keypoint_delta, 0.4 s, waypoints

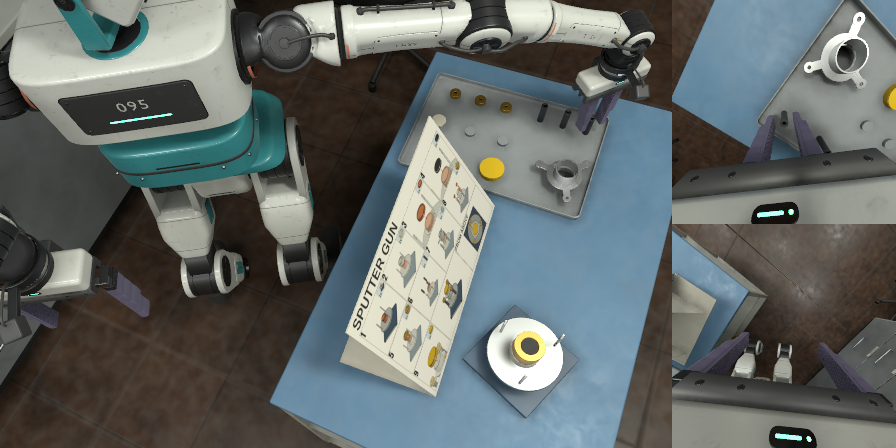R -441 770 253, 0 100 0, -100 0 -9, 128. L 425 1079 744, 0 100 0, -94 0 -35, 34. Base. Camera 1127, -10 89 44, 99 12 0

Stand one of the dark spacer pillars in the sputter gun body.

R499500500 L499500499532500512471500489 B500500500
